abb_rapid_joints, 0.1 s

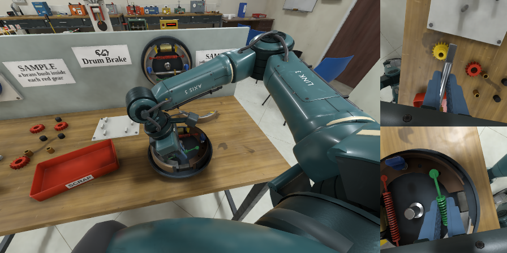R joints 102 29 -105 116 -81 99 12, 352 -147 71, -10 -36 -93, -95 30 -2, 11. L joints 103 51 -97 68 96 -97 -91, 544 392 154, 0 0 -100, 96 -30 0, 10. Torso joints 303. Base. Head -29 43. Camera 103 -40 436, 65 -35 -68, -48 -88 0
T_ROB_R: MoveAbsJ [101.7,28.9,-105.2,115.7,-81.1,98.6,12.3], vmax, fine, tool0;
T_ROB_R: g_MoveTo 10.7;
T_ROB_L: MoveAbsJ [103.4,51.4,-96.5,68.2,96.3,-97.0,-90.5], vmax, fine, tool0;
T_ROB_L: g_MoveTo 10.2;
Set_torso [302.9];
Set_base [0.0,0.0,0.0];
Set_head [-28.5,42.7];

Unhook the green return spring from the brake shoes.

T_ROB_R: MoveAbsJ [103.5,25.7,-107.1,113.8,-78.7,100.1,12.8], vmax, fine, tool0;
T_ROB_R: g_MoveTo 0.1;
T_ROB_L: MoveAbsJ [103.5,51.4,-96.5,68.2,96.4,-97.1,-90.5], vmax, fine, tool0;
T_ROB_L: g_MoveTo 0.0;
Set_base [-0.2,0.0,0.0];
Set_head [-28.4,42.7];
